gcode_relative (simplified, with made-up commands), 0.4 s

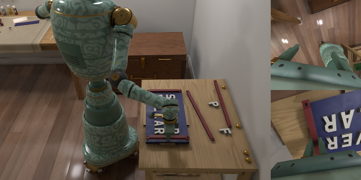R -193 -622 54, 0 0 -100, 87 50 0, 17. L 349 383 73, 0 0 -100, 0 -100 0, 110. Base. Camera -925 -943 1055, 62 43 -65, 53 -84 -5

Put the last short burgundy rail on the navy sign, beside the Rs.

T1 G91 G1 X-0.9 Y-0.7 Z-15.1 A0.0 B0.0 C0.0 S0.0
